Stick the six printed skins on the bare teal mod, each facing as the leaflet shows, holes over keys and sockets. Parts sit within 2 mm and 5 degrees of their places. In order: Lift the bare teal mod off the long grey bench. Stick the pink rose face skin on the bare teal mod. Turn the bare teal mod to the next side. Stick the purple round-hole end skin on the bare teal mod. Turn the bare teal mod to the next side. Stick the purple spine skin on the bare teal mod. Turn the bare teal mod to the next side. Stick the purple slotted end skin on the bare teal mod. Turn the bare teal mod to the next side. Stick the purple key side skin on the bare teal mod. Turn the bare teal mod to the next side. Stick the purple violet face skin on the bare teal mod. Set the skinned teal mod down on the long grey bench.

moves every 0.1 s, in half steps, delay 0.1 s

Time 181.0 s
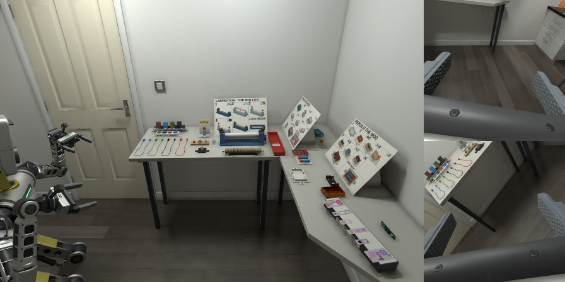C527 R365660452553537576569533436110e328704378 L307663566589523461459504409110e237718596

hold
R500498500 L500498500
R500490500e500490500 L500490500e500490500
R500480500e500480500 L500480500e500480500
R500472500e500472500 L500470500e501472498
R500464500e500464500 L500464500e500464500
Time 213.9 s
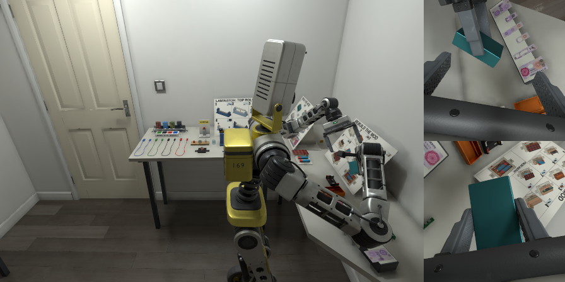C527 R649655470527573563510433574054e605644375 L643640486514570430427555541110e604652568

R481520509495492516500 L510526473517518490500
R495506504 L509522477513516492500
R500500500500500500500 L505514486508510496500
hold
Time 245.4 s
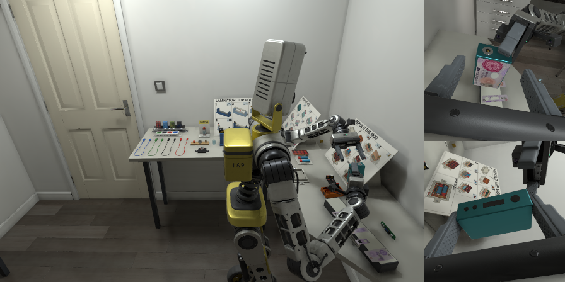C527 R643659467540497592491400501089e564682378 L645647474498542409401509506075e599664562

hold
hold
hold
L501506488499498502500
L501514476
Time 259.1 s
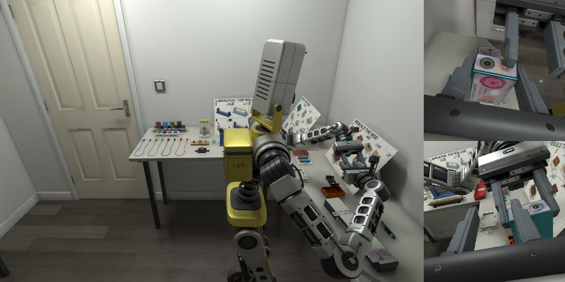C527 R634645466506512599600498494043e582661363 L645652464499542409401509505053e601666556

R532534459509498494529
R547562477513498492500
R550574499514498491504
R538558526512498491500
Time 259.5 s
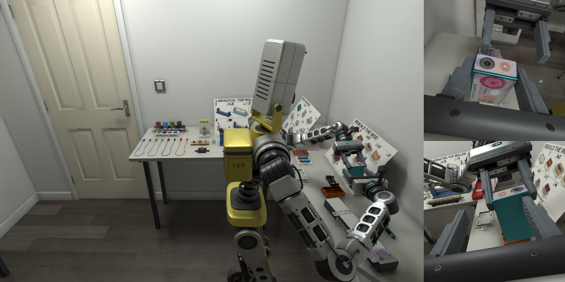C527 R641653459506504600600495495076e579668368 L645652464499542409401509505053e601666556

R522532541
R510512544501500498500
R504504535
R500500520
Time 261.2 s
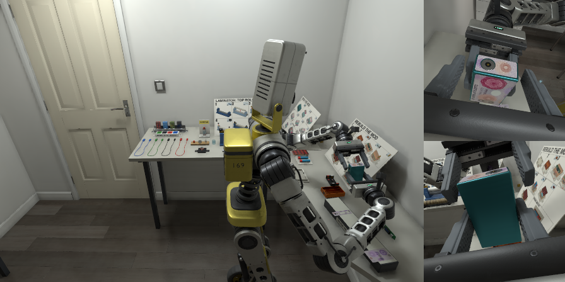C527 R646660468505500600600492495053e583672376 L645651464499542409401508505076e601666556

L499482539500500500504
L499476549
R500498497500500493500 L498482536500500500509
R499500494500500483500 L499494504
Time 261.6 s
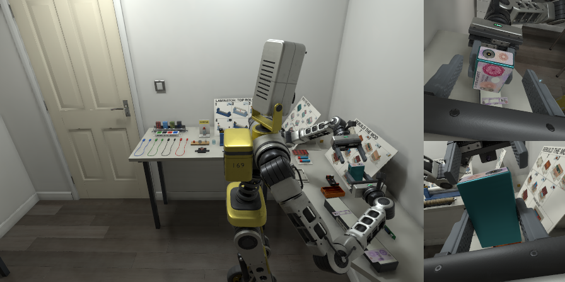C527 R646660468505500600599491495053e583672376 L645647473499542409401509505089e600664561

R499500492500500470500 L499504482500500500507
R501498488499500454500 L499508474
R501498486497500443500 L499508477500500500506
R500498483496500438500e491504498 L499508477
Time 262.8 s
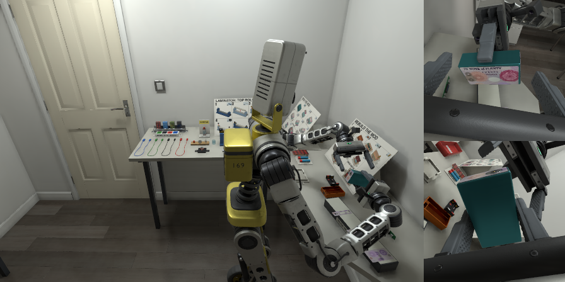C527 R646659458506500600525403499053e577676378 L645651462499542409401508505107e602666555

R499498487498500452500
R500498490499500464500
R501498496500500480500
R501500498500500493500
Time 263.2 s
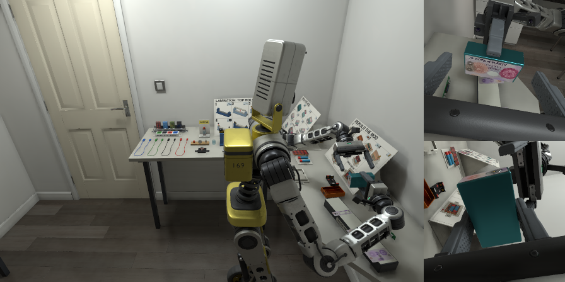C527 R646659456506500600493400500053e576677379 L645651462499542409401508505107e602666556

R500500500
hold
hold
L499508487
L499514474501500498500
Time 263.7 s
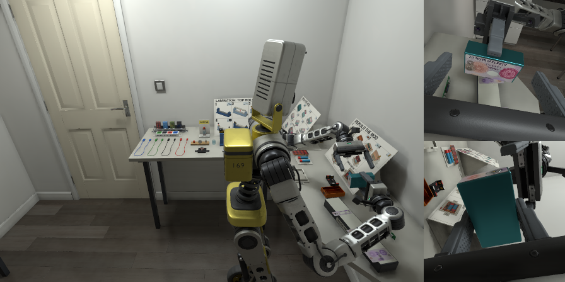C527 R646659456506500600492400500053e576678379 L645651462499542409401509505107e602666556

L499518464e505512474
L500518463e504512471
L499516467
L499512474
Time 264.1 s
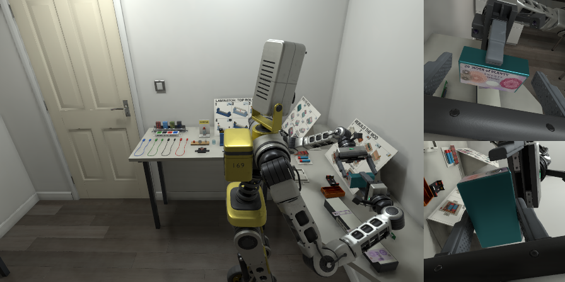C527 R646659456506500600492400500053e576678379 L644655454499542409401509506107e603668551

L498506486
hold
L500500500
L500500500500500500460
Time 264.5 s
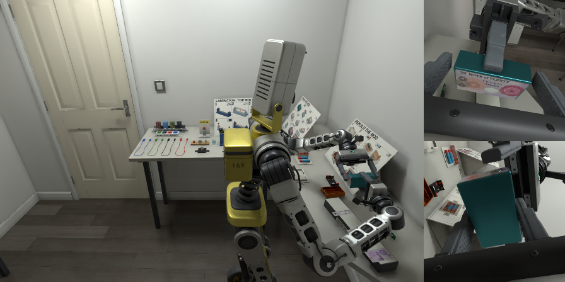C527 R646659456506500600492400500053e576678379 L644656452499542409401509505107e603669549

L500500500500500500460
L500500500500500500460
L500500500500500500490
L500500500500500500460
L500500500500500500460
L500500500500500500460
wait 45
R500500500500500500523
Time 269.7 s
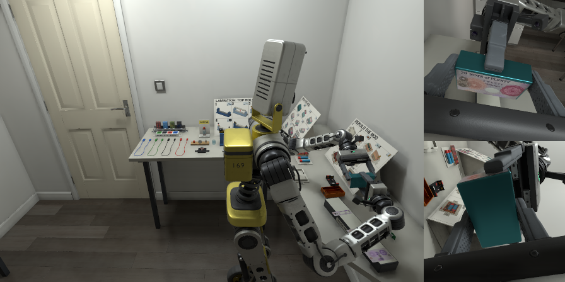C527 R646659456506500600492400501053e576678379 L644656452499542409401509505090e603669548

hold
hold
hold
R500500490
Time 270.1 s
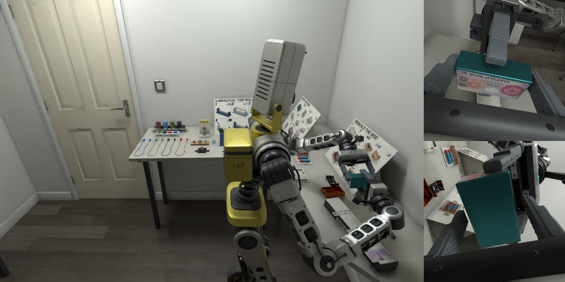C527 R646659456506500600492400500076e576678379 L644657452499543410401509505090e603669548

R498500472
R496504448498500499497
R494508424494500498500
R485526415480498500485 L500498500
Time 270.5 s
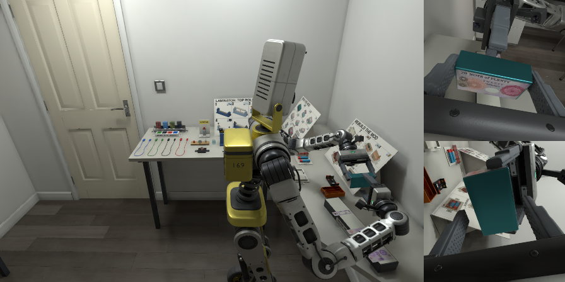C527 R645660445506502600491400502073e573676375 L644656452499543410401509505090e603669548

R475554422462496502500
R470574433447494501484 L502496501
R468580442442492502500
R469580445439494502484 L502500501499500502500
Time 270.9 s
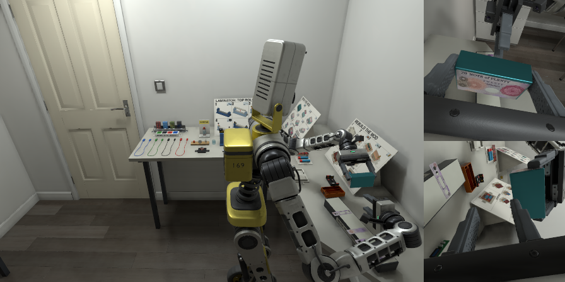C527 R640671432503531595492405531042e570670365 L644656452499543410401509505090e603668548

R467582444439494502500 L500500500
R472582457447494501494
R479582482463496500500
R486572505477498501500
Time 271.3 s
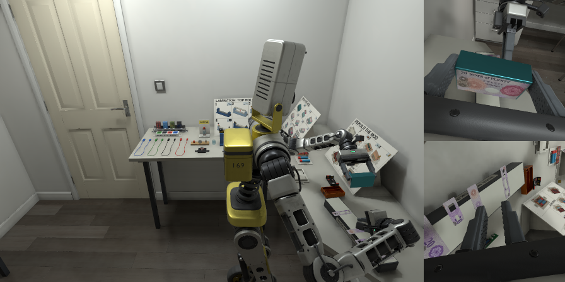C527 R633691422498567574491426567020e566662357 L644656452499542409400508505090e603668548

R494550515
R499528514
R500512507
hold
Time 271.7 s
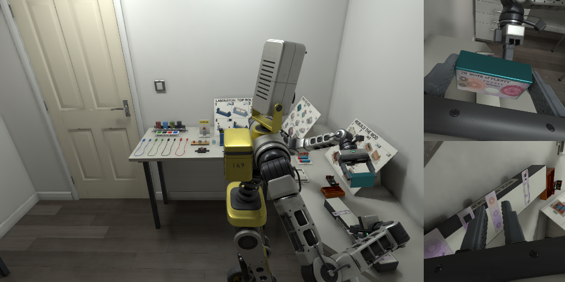C527 R632698424498570571491429570020e566664359 L645656452499542409400508505090e603668548

hold
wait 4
R500516510
R499532522
R497540528
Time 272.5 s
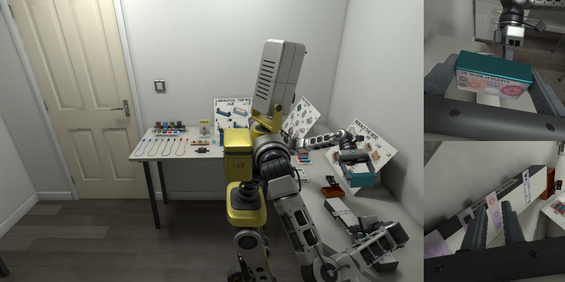C527 R632701426498570571491429570020e567666360 L644656452499542409400508505090e603668548

R500536527
R498530526
R499522522
R499512512
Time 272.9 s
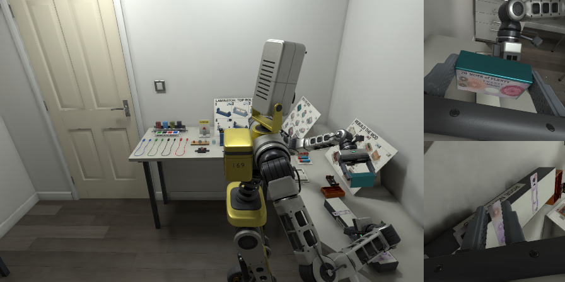C527 R632708432498570571491429570020e567670364 L645656452499542409400508505090e603668548

hold
hold
hold
R500496500
R500492500
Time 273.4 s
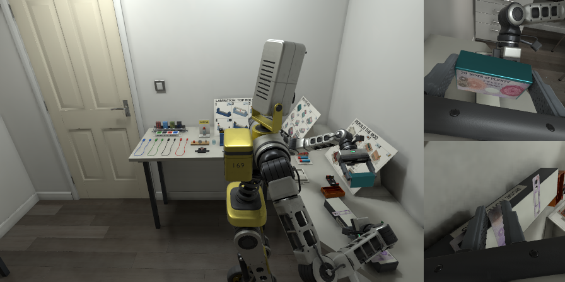C527 R632709432498570571491429570020e567670364 L644656452499542409400508505090e603668548

R502488501
R500486503500500500480
R500488503
R500492503
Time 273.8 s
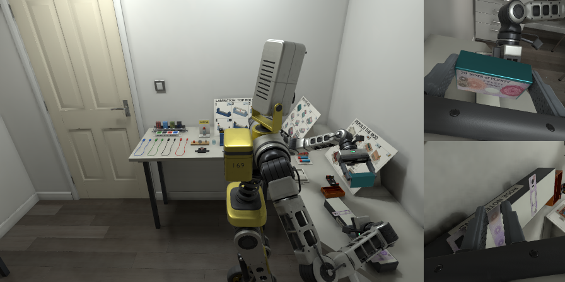C527 R632706433498570571491429570019e567669364 L644656452499542409400508505090e603668548

R502494501
R502494501
R502494501
R502492501
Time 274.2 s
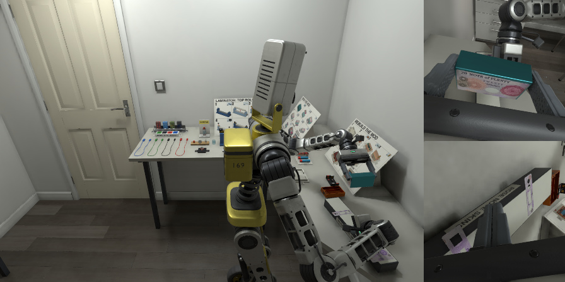C527 R632705433498570571491429570000e568669363 L645656452499542409400508505090e603668548

R503490500
R506484499
R508478503
R508470503
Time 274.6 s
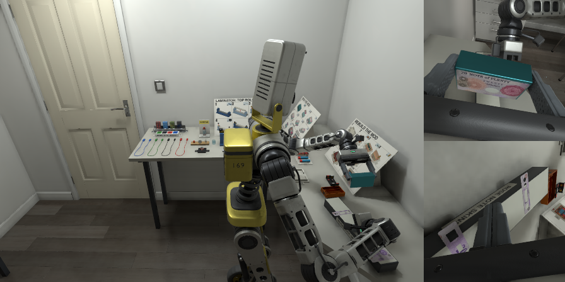C527 R633702433498570571491429570000e569668363 L644656452499542409400508505090e603668548

R505460504509502502500
R502446504519506504500
R498420506532510506500
R498392506541512508500
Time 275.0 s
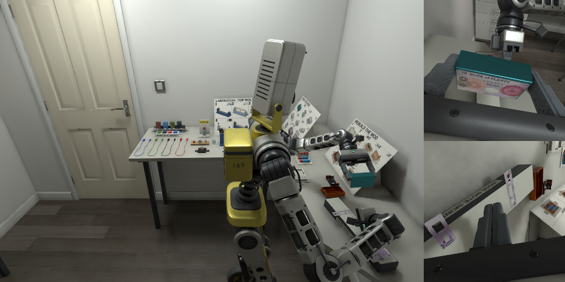C527 R634694434498566575493425565000e570667363 L645656452499542409400508505090e603668548

R498376506547514510500e482494487
R498370506550514509500
R499366504552514511500
R498368506552514511500
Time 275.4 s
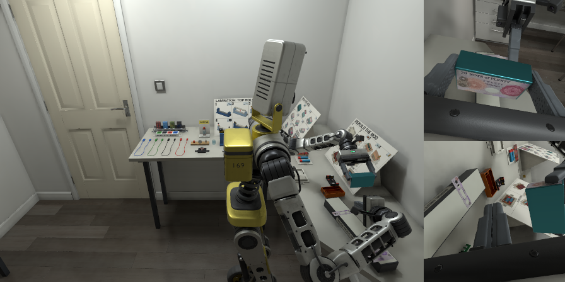C527 R633669435504538592503407538000e566666360 L645656452499542409400508505090e603668548

R499374522548514515500
R502388541542512521500
R508424568527508525500
R509462583513502527500
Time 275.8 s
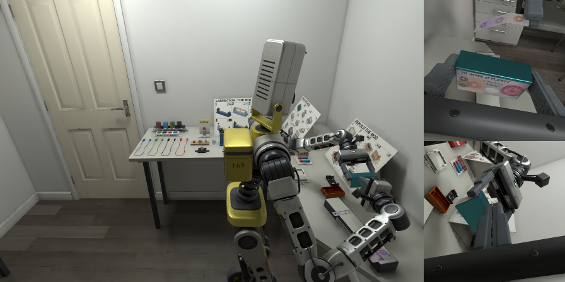C527 R634641441512504599518402501000e568669364 L644656452499542409400508505090e603668548

R506494569504500518500
R505512544501502508500
R503514520
hold
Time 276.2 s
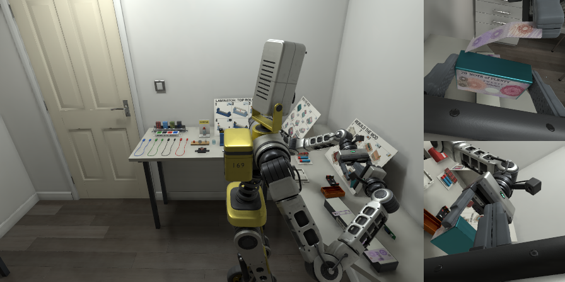C527 R635640454512502599529404498000e572671367 L644656452499542409400508505090e603668548

hold
hold
hold
hold
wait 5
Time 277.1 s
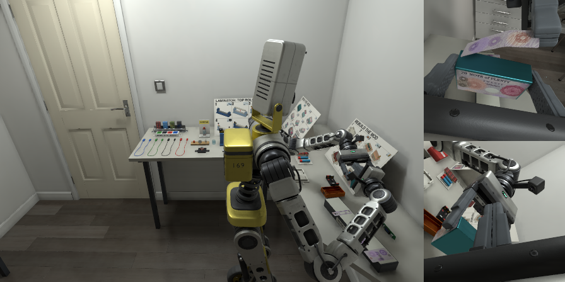C527 R635640454513502599529404498000e572671367 L644656452499542409400508505090e603668548

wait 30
R498492499502498501500
R497484500502494501500
R496486499504488501500
R491494498509482502500
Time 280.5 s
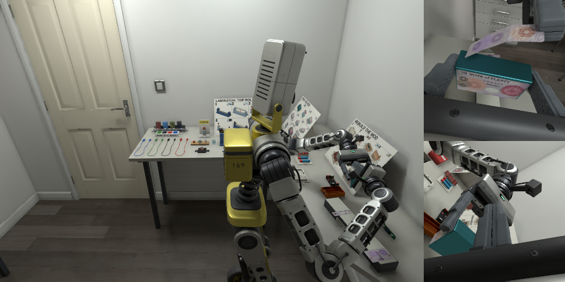C527 R635638454508500600530405498000e574670368 L644656452499542409400508505090e603668548

R491498498509482502500
R493500500506486502500
hold
hold
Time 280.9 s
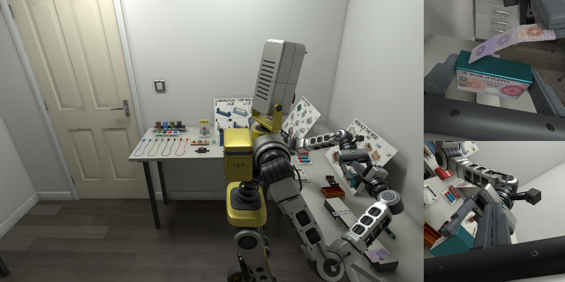C527 R633638454498495600532405496000e576672370 L645656452499542409400508505090e603668548

hold
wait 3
R503500500500500510500
R507498500502500521500
R510500500502500534500
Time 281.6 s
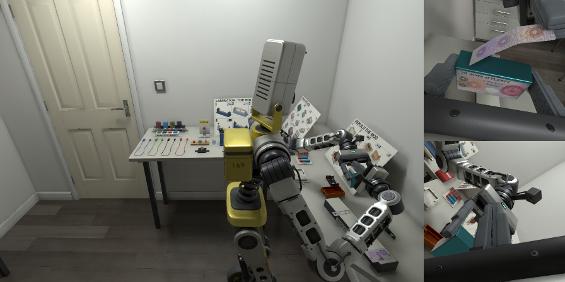C527 R634638454498495600536407496000e576672371 L644656452499542409400508505090e603668548

R510502500501500546500
R510506500500500554500
R507508500500498557500
R507510500500498557500
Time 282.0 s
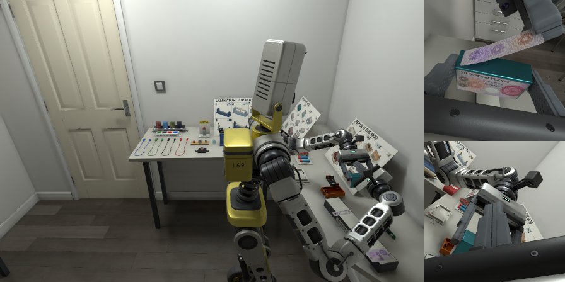C527 R636638454500494600566425495000e576670369 L644656452499542409400508505090e603668548

R506512502499500556500
R507514500498500553500e497482480
R507516500499500549500
R507516500498502536500
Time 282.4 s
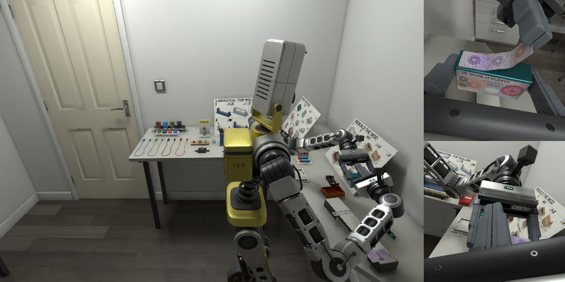C527 R637642454502495600592461496000e576666365 L645656452499542409400508505090e603668548

R506514499498502523500
R503506500
R502502501500500503500
hold
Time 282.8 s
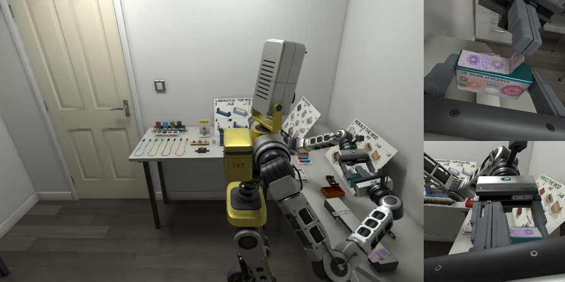C527 R638643454503496600596471495000e576666364 L644656452499542409400508505090e603668548

R500500500
hold
hold
hold
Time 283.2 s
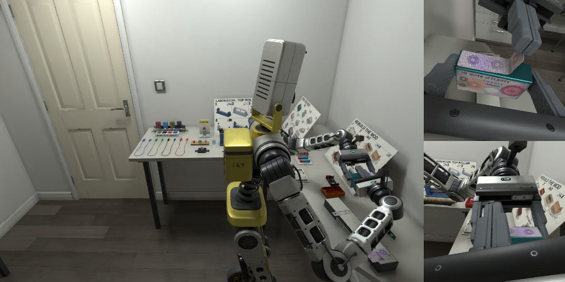C527 R638643454503495600596471495000e576666365 L644656452499542409400508505090e603668548

hold
hold
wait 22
R500500500499500502500
R503500500500500510500
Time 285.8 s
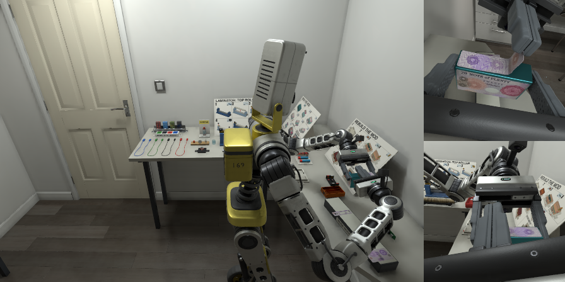C527 R638643454503495600596471495000e576666365 L644656452499542409400508505090e603668548

R503502500503502517500
R506508499502502521500
R506512499500500520500
R506516499499500514500
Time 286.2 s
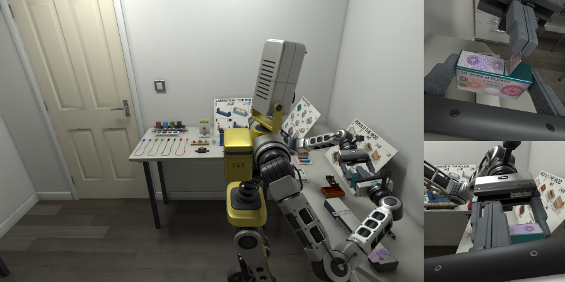C527 R639644454505495600598483494000e576665364 L644656452499543410401508505090e603668548

R504522501500500507500 L500496500
R503524500
R503524500
hold
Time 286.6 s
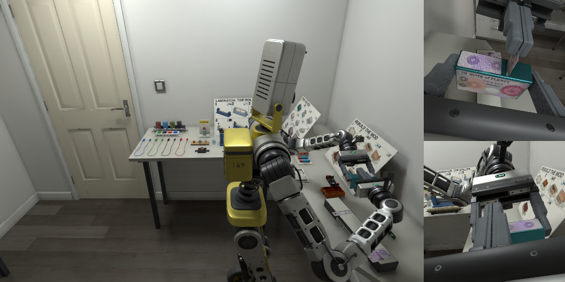C527 R640646454505494600599488495000e576666365 L645658452499544410401509505090e603668549

R500516500496502502500
R500512500
R500510500496500502518
hold
